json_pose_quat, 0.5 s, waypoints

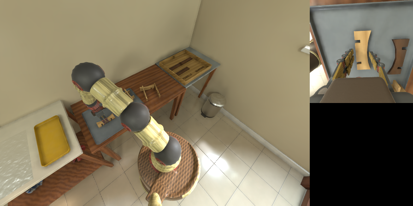R 643 5 49, 1 0 -100, 95 -31 1, 55. Base. Camera 21 132 964, 31 -47 -82, -83 -56 1
{"arm": {"position": [0.643, 0.005, 0.049], "rotation": [0.002, 0.808, 0.589, 0.002], "gripper": 0.055}, "base": [0.000, 0.000, 0.000]}

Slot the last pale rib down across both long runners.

{"arm": {"position": [0.643, 0.004, 0.025], "rotation": [0.002, 0.808, 0.589, 0.003]}}
